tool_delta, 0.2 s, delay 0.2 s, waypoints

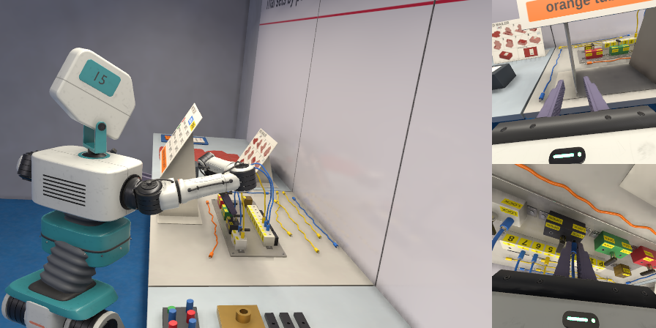R 18 670 1743, 47 85 23, -44 0 90, 13. L -402 660 2039, 95 24 19, 20 0 -98, 44. Base. Camera 752, 3 25 97, 99 -11 0

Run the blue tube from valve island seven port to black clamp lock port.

R502500503500500500487 L500500500500500500499 B500500500
